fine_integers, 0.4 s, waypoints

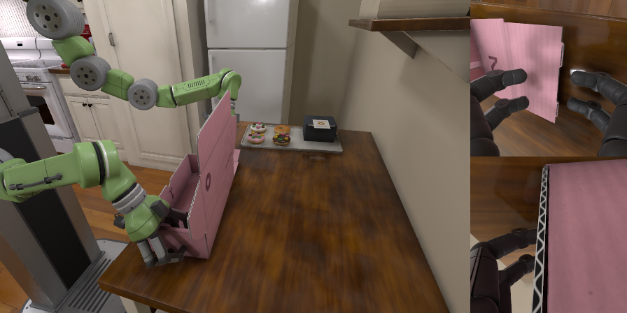R 583 -190 14, 51 3 -86, 1 100 4, 5, tips 18 -5 126, 18 16 127, -18 17 127, -18 -5 127. L 562 254 31, 0 -47 -88, -2 88 -47, 46, tips 18 31 130, 18 -31 131, -18 -31 131, -18 31 130. Base. Camera 779 -500 444, -20 85 -49, 98 21 -3
58283,-18987,1443,293,26005,436,541,1831,-545,12564,1842,1597,12672,-1842,1672,12744,-1842,-479,12739,56195,25395,3124,-278,30468,-7634,4620,1796,3098,13036,1842,-3123,13091,-1842,-3117,13087,-1842,3095,13047,0,0,0

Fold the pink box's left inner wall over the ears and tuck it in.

58152,-18853,1389,502,25936,1234,0,1834,89,12140,1842,135,11788,-1842,-428,11423,-1842,1718,10843,56171,25279,3136,-272,30458,-7599,4622,1794,3091,13037,1842,-3130,13082,-1842,-3155,13046,-1842,3103,13038,0,2,0
